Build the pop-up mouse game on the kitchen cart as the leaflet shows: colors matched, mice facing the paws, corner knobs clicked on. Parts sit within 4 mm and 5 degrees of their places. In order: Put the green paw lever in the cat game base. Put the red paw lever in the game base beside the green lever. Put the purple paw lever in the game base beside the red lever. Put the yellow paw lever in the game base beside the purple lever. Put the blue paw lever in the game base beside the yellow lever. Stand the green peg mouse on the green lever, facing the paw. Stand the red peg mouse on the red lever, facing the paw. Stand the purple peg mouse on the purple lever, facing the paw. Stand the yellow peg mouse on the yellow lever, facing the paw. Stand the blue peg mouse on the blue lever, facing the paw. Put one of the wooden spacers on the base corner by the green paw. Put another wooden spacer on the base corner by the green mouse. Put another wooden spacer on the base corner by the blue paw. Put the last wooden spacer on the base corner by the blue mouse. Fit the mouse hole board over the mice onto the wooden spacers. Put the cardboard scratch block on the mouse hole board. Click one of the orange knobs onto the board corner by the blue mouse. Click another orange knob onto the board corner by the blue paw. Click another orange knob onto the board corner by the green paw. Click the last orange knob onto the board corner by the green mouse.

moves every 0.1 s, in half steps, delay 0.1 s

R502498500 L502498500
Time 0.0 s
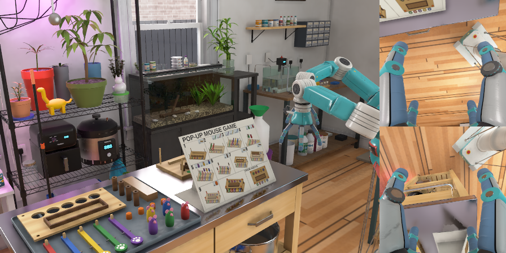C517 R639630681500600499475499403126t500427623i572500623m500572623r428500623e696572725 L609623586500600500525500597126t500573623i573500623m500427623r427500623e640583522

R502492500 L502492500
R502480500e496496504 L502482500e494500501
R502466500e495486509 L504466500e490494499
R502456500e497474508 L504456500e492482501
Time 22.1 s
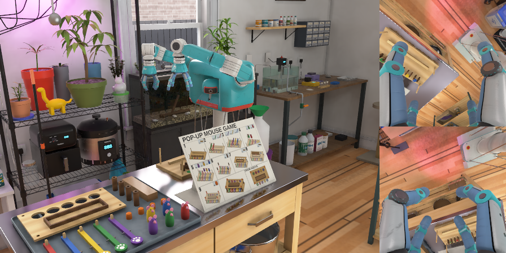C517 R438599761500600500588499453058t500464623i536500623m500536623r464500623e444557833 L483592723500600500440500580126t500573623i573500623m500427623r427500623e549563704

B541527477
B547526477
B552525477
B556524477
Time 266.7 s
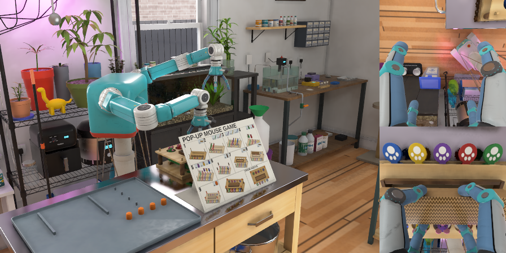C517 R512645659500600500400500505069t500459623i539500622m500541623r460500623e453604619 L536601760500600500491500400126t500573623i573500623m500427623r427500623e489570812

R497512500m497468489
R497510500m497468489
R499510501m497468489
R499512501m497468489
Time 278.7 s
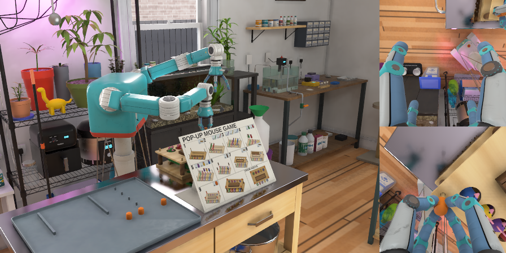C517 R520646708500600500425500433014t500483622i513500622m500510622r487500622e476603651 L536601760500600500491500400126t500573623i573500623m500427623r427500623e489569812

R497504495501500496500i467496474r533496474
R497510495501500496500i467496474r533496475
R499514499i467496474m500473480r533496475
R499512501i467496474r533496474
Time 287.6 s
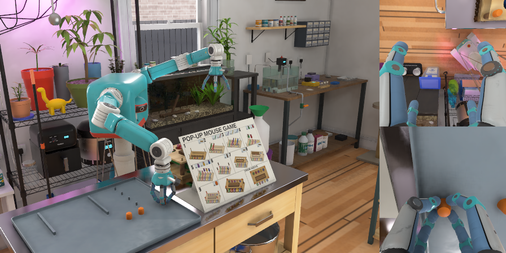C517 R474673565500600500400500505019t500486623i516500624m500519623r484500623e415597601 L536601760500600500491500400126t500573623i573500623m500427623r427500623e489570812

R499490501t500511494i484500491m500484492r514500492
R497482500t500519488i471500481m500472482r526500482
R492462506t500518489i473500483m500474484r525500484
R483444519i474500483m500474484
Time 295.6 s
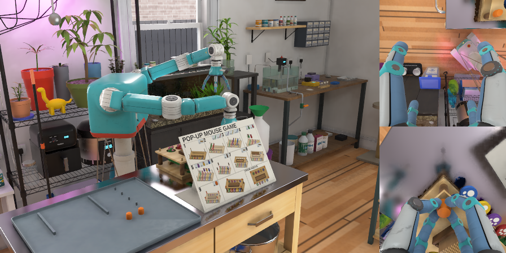C517 R548653677499600501425500433014t500488622i514500622m500516622r486500622e478603657 L536601760500600500491500400126t500573623i573500623m500427623r427500623e489570812

Rt501517489i473500481m502474483r525500483
R496494499t500506497i490500495m501490496r509500496
R497496497t500499500i501500500m500501500r499500500
Rt500498500i502500500m500502500r498500500
R496494496t500497500i503500500m500503500r497500500
R487476491t500497500i503500500m500504500r497500500
R472456483t500486499i512500500m500512500r487500500
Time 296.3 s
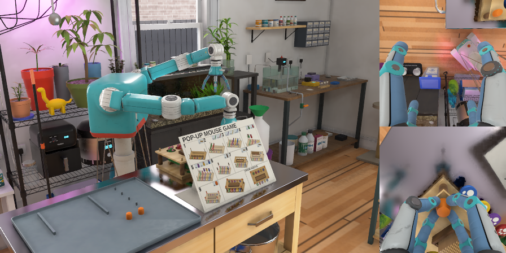C517 R547652676499600501425500433022t500483623i517500622m500519622r483500622e478603655 L536601760500600500491500400126t500573623i573500623m500427623r427500623e489570812

R447454466500504500500t500481498i516500500m500515500r483500500
R425468449501508501500m500512501r486500501
R417484443501510501500t500493501
R416492444501512501500t500500501
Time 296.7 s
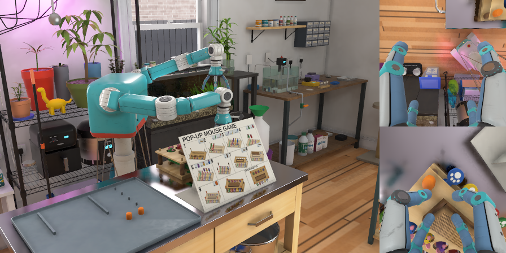C517 R535645668499600501423500436054t500464622i531500623m500532623r468500623e468602635 L536601760500600500491500400126t500573623i573500623m500427623r427500623e489570812

R413496444500514500500i502500501m500501500
R411496443500516500500t500502500
R413496442501516501500t500501500
R414496443501516501500
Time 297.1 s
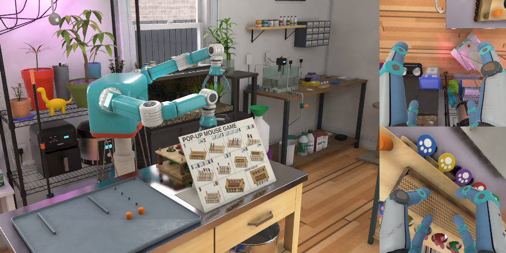C517 R516644655500600501416500445054t500466623i534500623m500533623r467500623e452601618 L536601760500600500491500400126t500573623i573500623m500427623r427500623e489570811

R414498443500518503500
R414498443500518503500
R414496443500518500500
R413496442500518500500
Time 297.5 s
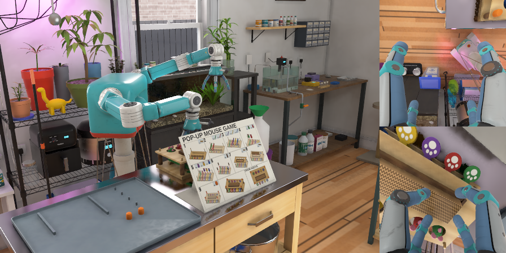C517 R498645642499600501410500457054t500466623i534500624m500534623r467500623e432597606 L536601760500600500491500400126t500573623i573500623m500427623r427500623e489570811

R413496442500520500500
R416498441500520500500
R416498441500518503500
R414498443500518503500
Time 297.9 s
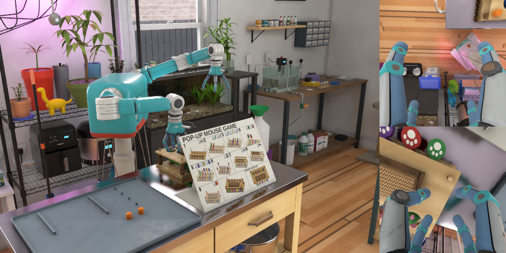C517 R479645629500600500404500471054t500466623i534500624m500534623r467500623e410584602 L536601760500600500491500400126t500573623i573500623m500427623r427500623e489570811

R416506444500518500500
R420516443500518500500
R431526436500518500500
R444534427500518500500
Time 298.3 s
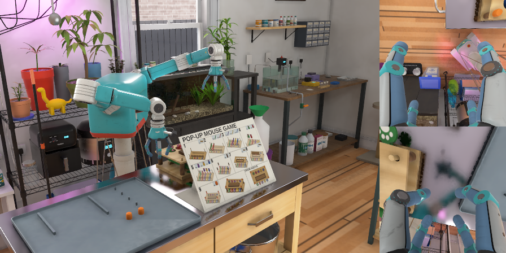C517 R461647617500600500401500485054t500466623i534500624m500534623r467500623e393568608 L536601760500600500491500400126t500573623i573500623m500427623r427500623e489570811

R464532414500516500500
R480524405500516500500
R490518400499514501500
R495516400497512500500
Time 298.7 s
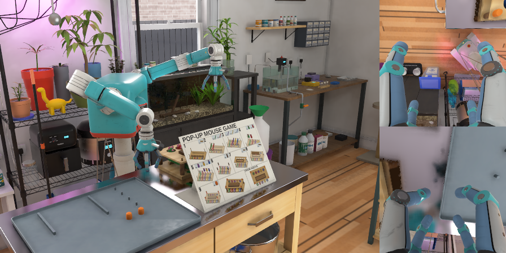C517 R455654597500600501400500497054t500466623i534500624m500534623r467500623e392568608 L536601760500600500491500400126t500573623i573500623m500427623r427500623e489570812

R497516401499512499500
R498516400500510500500
R498516400
R498516400497502500500
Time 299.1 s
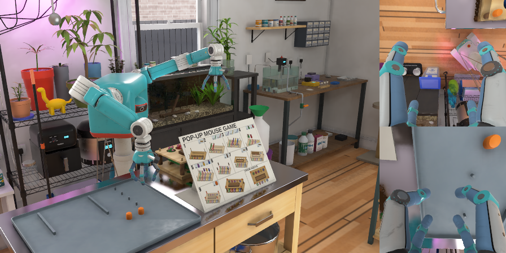C517 R454658575500600501400500505054t500466623i534500624m500534623r467500623e397576604 L536601760500600500491500400126t500573623i573500623m500427623r427500623e489570812

R498516400
R498516405
R499522422
R498524442
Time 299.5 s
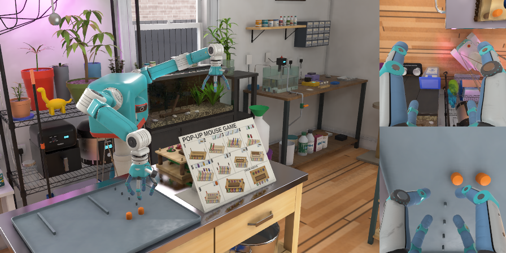C517 R454662554500600501400500505054t500466623i534500624m500534623r467500623e405589601 L536601760500600500491500400126t500573623i573500623m500427623r427500623e489570812

R498514469
hold
hold
hold
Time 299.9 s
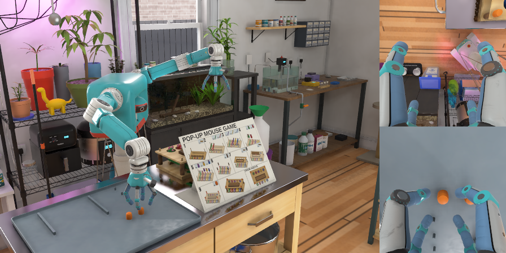C517 R454665548500600500400500505054t500466623i534500624m500534623r467500623e408593601 L536601760500600500491500400126t500573623i573500623m500427623r427500623e489570812

R499506499t500504500i495500500m500496500r504500500
R499512499t500505500i494500500m500495500r505500500
R497516500i494500500m500495500r505500500
R497514500t500505500i494500500m500495500r505500500
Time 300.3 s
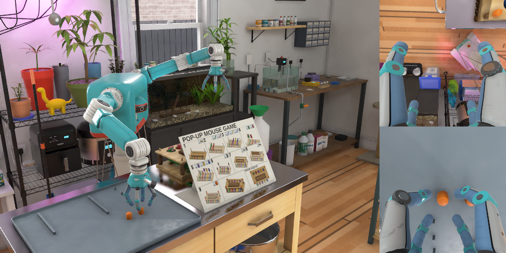C517 R454667548500600500400500505047t500470623i530500624m500530623r470500623e408595601 L536601760500600500491500400126t500573623i573500623m500427623r427500623e489570812

R499514501t500505500i494500500m500495500r505500500
R499516501t500505500i494500500m500495500r505500500
R499516501t500505500i494500500m500495500r505500500
R497514500t500505500i494500500m500495500r505500500
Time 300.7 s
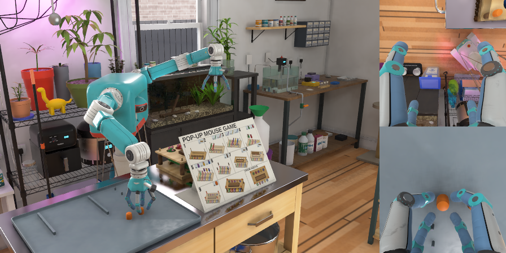C517 R454671548500600500400500505036t500476623i524500624m500525623r475500623e409597601 L536601760500600500491500400126t500573623i573500623m500427623r427500623e489570812

R499508499t500505500i494500500m500495500r505500500
Rt500505500i494500499m500495500r505500500
Rt500505500i494500499m500495500r506500500
R499496501t500505500i494500500m500495500r506500500
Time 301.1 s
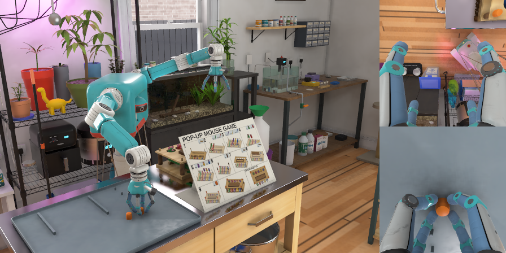C517 R454673548500600500400500505024t500482623i517500623m500519623r481500623e409598601 L536601760500600500491500400126t500573623i573500623m500427623r427500623e489570812

Rt500505500i495500500m500494500r506500500
Rt500500499i500500499m500494500r501500499
Rt500506497i490500495m500491496r510500495
Rt500516491i476500485m500478486r524500485
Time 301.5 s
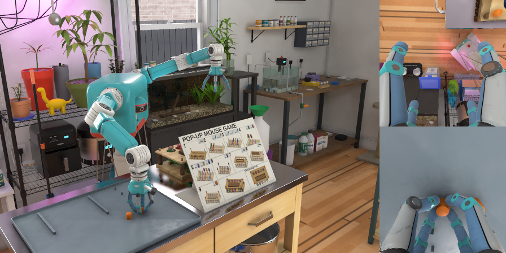C517 R454673548500600500400500505019t500484623i515500624m500516625r483500624e409597601 L536601760500600500491500400126t500573623i573500623m500427623r427500623e489570812

Rt500524484i466500474m500468474r535500474
R497496500t500525483i466500472m500467473r536500472
R497492500i466500473r534500473
R499482501m500468475r534500474
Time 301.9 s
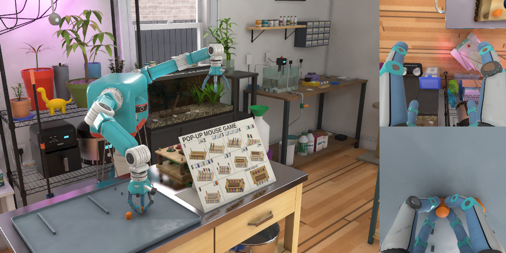C517 R454673548500600500400500505014t500486622i513500622m500514622r485500623e409597601 L536601760500600500491500400126t500573623i573500623m500427623r427500623e489570812

R499464507
R497448519500498500500
R492442546500494500500
R485446575501488501500
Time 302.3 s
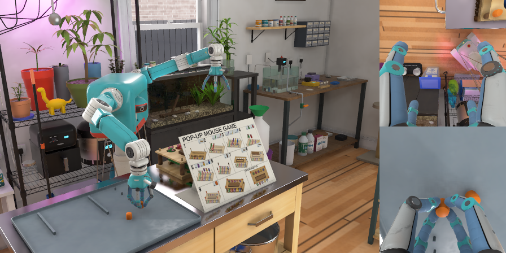C517 R454665551500600499400500504014t500486622i513500622m500514622r485500623e404588601 L536601760500600500491500400126t500573623i573500623m500427623r427500623e489570811

R482458590503482500500
R482472596501478499500
R483478597501474499500
R482480599503470500500e466448526
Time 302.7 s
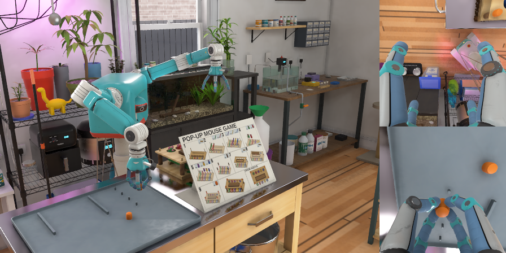C517 R450657571500600499401500490014t500486622i513500622m500514622r485500623e394570607 L536601760500600500491500400126t500573623i573500623m500427623r427500623e489570811

R482480599503468500500
R485480599501468499500
R499478595500468500500
R518474591501468501500
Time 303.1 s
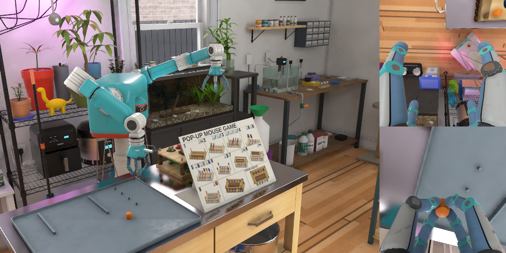C517 R447653593500600499406500466014t500486622i513500622m500514622r485500623e388561612 L536601760500600500491500400126t500573623i573500623m500427623r427500623e489570811

R546470578501468501500
R568468562503470500500
R580470552501472499500
R584474547500476500500
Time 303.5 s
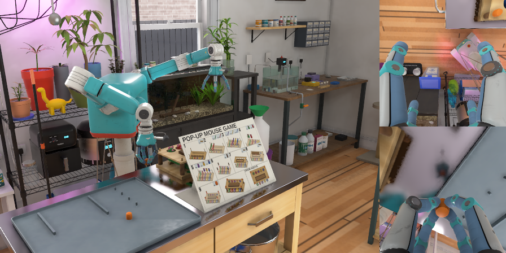C517 R459647609500600500417500445014t500486622i513500622m500514622r485500623e393567608 L536601760500600500491500400126t500573623i573500623m500427623r427500623e489570811

R587480547500480500500i467499473r534499474
R588486546500484500500i467499473r534499474
R586492544i467499473r534499474e587582483
R581500545i467499473r534499474
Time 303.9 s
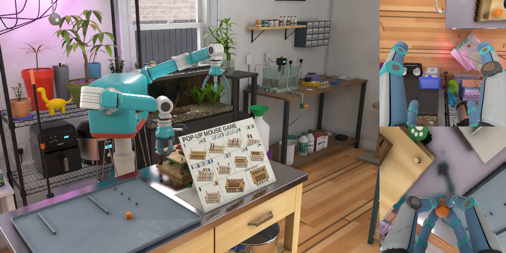C517 R478643619500600500425500433014t500486622i513500622m500514622r485500623e411587602 L536601760500600500491500400126t500573623i573500623m500427623r427500623e489570812

R562510536i467499473r534499474
R538516523i467499474r534498475
R518510510i467498474r534498474
Ri467498474r534498474
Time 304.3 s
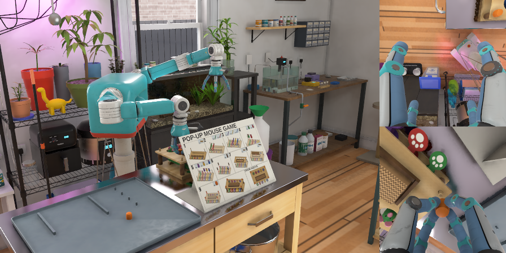C517 R490646626499600500425499433014t500486622i513500622m500514622r485500623e422595603 L536601760500600500491500400126t500573623i573500623m500427623r427500623e489570812

Ri467498473r534498474
Ri467498473r534498474
R497498500i467498474r534498475
R497502500i467498474r534498474
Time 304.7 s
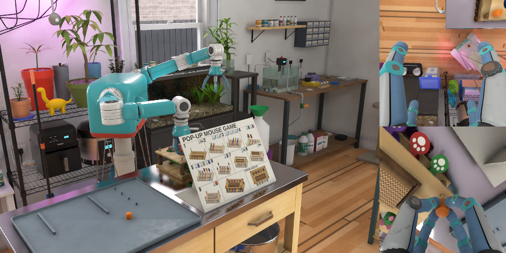C517 R490646626500600500425500434014t500486622i513500622m500514622r485500623e422595603 L536601760500600500491500400126t500573623i573500623m500427623r427500623e489570812

R497506500501500499500i467498474r534498474
R497510500i467498473r534498474
R497512500i467498474r534498475
R499512501i467498474r534498475
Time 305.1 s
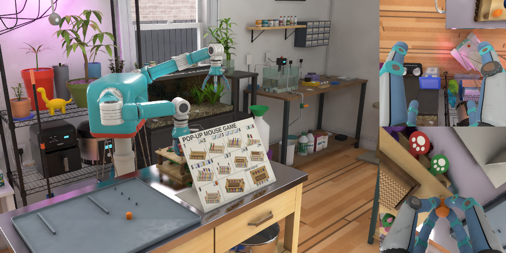C517 R490648626500600500425500434014t500486622i513500622m500514622r485500623e421595603 L536601760500600500491500400126t500573623i573500623m500427623r427500623e489570812

R499508501i467498474r534498474
R499508501i467498474r534498474
R497508500t500524483i467498474r534498474
Ri467498474r534498475
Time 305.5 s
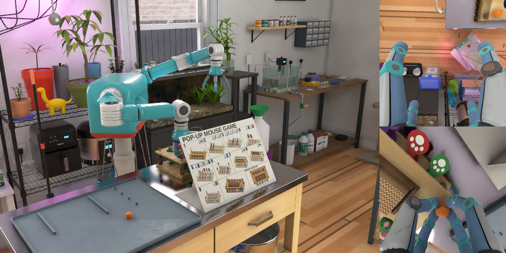C517 R490651626500600500425500434014t500486622i513500622m500514622r485500623e422596603 L536601760500600500491500400126t500573623i573500623m500427623r427500623e489570812

Ri467498474r534498475
Ri467498474r534498475
Ri467498474r533498475
Ri467498473r534497474
R497502500i467497474r534497475
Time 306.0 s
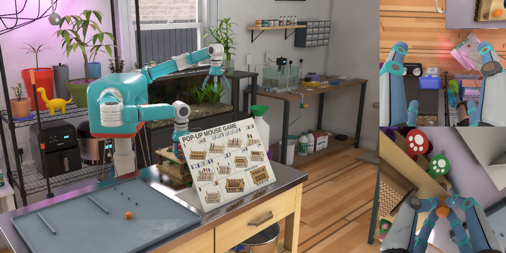C517 R490651626500600500425500434014t500486622i513500622m500514622r485500623e421596603 L536601760500600500491500400126t500573623i573500623m500427623r427500623e489570812

R497508500i467497474r534497475
R497510500i467497474r534497475
R496512502i467497473r534497474
R496514502i467497474r534497474
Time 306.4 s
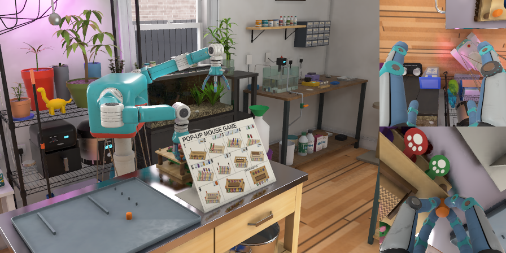C517 R490653626501600500425500434014t500486622i513500622m500514622r485500623e422597603 L536601760500600500491500400126t500573623i573500623m500427623r427500623e489570812

R496518502i467497474r533497475
Ri467497474r533497475
Rt500523484i466500473m500468474r534500473
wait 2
R496510502
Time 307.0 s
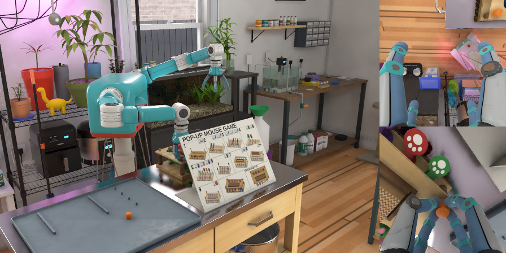C517 R491653626501600500425501434014t500486622i513500622m500514622r486500622e422597603 L536601760500600500491500400126t500573623i573500623m500427623r427500623e489570812

R497504500500500500500
R497498500
R497494500501500499500
R497492500
hold
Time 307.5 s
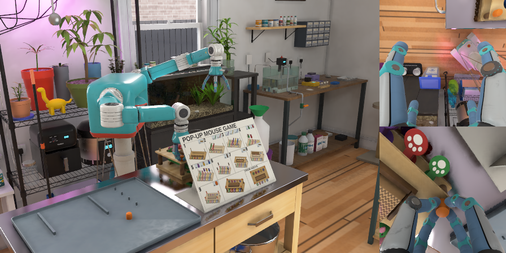C517 R491653626501600501425501433014t500486622i513500622m500514622r486500622e421597603 L536601760500600500491500400126t500573623i573500623m500427623r427500623e489570812

hold
R497496500t500513493i481500489m500482490r519500489
R497498500t500499500i499500500m500499500r501500500
Rt500499500i501500500m500501500r499500500
R496494499t500498500i502500500m500502500r498500500
R487476497t500497499i503500499m500503499r497500499
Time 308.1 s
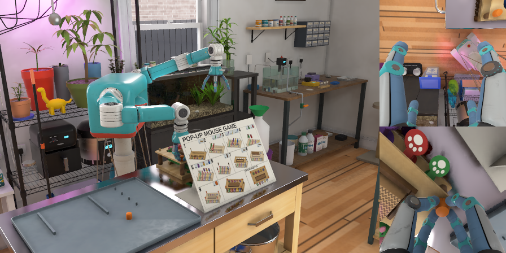C517 R490653626502600501425502434019t500483623i516500623m500516623r483500623e421597603 L536601760500600500491500400126t500573623i573500623m500427623r427500623e489570812

R474454490t500492500i509500500m500508500r492500500
R445456475500508500500t500483499i518500499m500516500r484500500
R420474461500514500500t500485500i516500500m500515501
R408490456501520501500t500491500
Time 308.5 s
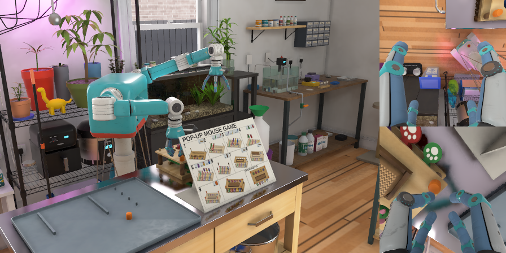C517 R479645620502600500422501438047t500468622i529500623m500528623r471500623e409586602 L536601760500600500491500400126t500573623i573500623m500427623r427500623e489570811

R405502456501524501500
R407514458500526500500m500503500
R411522456500528500500
R423526442501530501500
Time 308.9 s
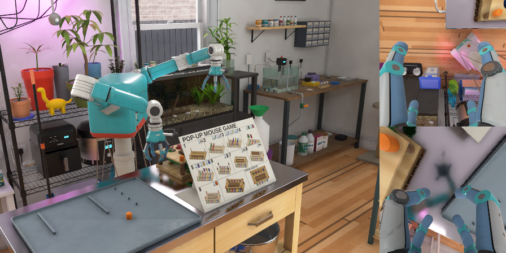C517 R459649611502600500411501454054t500466623i534500623m500533623r467500623e393565609 L536601760500600500491500400126t500573623i573500623m500427623r427500623e489570811

R437526426500530503500
R455522412500530503500
R470520404499532501500
R481518401499530501500
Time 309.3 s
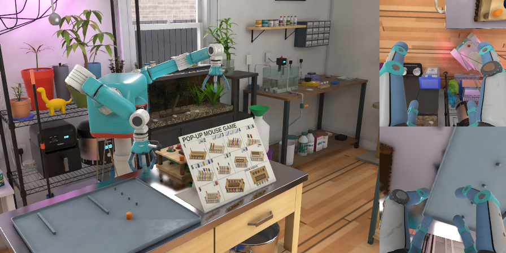C517 R449654592500600500403500477055t500466623i534500623m500534623r467500623e391562611 L536601760500600500491500400126t500573623i573500623m500427623r427500623e489570811

R487516400500528500500
R488516399500528500500
R488514399499526501500
R490514400499520501500
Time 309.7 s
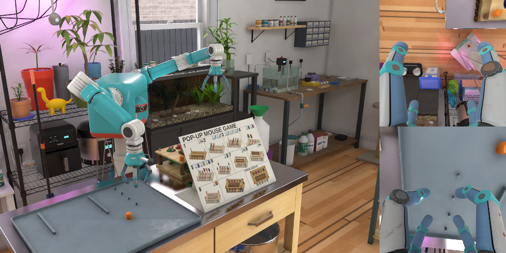C517 R447658570500600501400500498055t500466623i534500623m500534623r467500623e394571607 L536601760500600500491500400126t500573623i573500623m500427623r427500623e489570812

R491514399497516500500
R491516399497510500500
R491518401
R492522418
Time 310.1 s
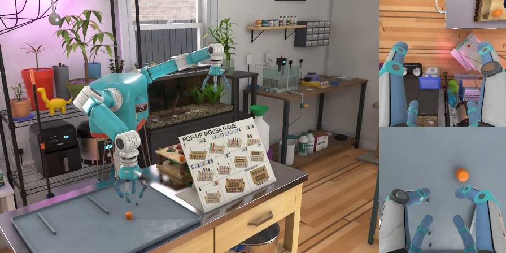C517 R445662548500600501400500505055t500466623i534500623m500534623r467500623e402587601 L536601760500600500491500400126t500573623i573500623m500427623r427500623e489570812

R492522440
R495512469
R498502490
hold
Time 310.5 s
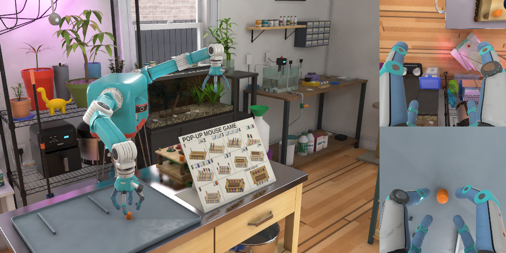C517 R444665540500600500400500505055t500466623i534500623m500534623r467500623e408596600 L536601760500600500491500400126t500573623i573500623m500427623r427500623e489570812

hold
R500506500t500503500i496500500m500496500r503500500
R500512500t500504500r504500500
R499514501i496500500m500496500
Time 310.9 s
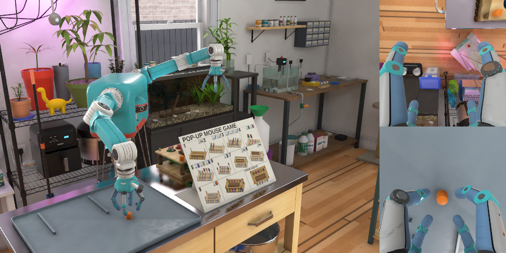C517 R444667540500600500400500505050t500468623i532500623m500532623r469500623e408597600 L536601760500600500491500400126t500573623i573500623m500427623r427500623e489570812

R499514501t500504500i496500500m500496500r504500500
R500514500t500504500i496500500m500496500r504500500
R500514500i496500500m500496500r504500500
R500516500t500504500i496500500m500496500r504500500
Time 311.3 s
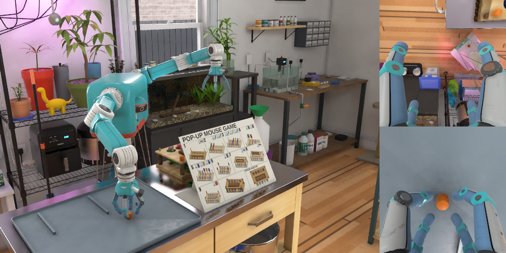C517 R445671540500600500400500505041t500472623i527500623m500527623r473500623e409600600 L536601760500600500491500400126t500573623i573500623m500427623r427500623e489570812

R497514500t500504500i496500500m500496500r504500500
R497506500i496500500m500496500r504500500
Rt500504500i496500500m500496500r504500500
Rt500504500i496500500m500496500r504500500
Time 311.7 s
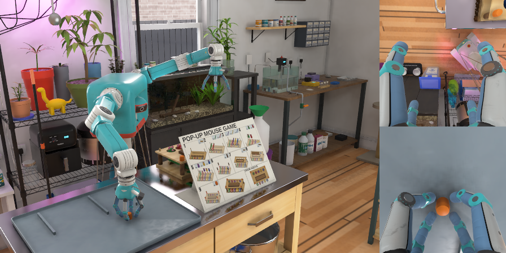C517 R444673540500600500400500505033t500477623i523500623m500523623r477500623e409601600 L536601760500600500491500400126t500573623i573500623m500427623r427500623e489570812

Ri496500500m500496500r504500500
Rt500504500i496500500m500496500r504500500
Rt500504500i496500500m500495500r504500500
Ri496500500m500495500r504500500
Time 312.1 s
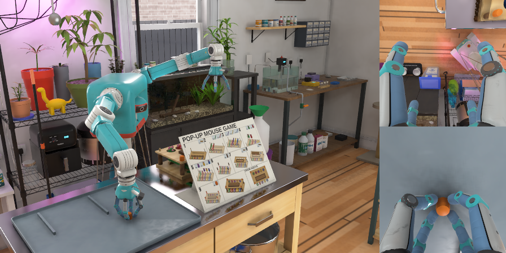C517 R445673540500600500400500505023t500482623i519500623m500518623r482500623e409601600 L536601760500600500491500400126t500573623i573500623m500427623r427500623e489570812

Rt500504500i496500500m500495500r504500500
Rt500504500i495500500m500495500r504500500
Rt500500499i499500499m500498499r501500499
R500492500t500509495i485500492m500484491r515500492
R500484503t500519488i473500481m500472480r527500481
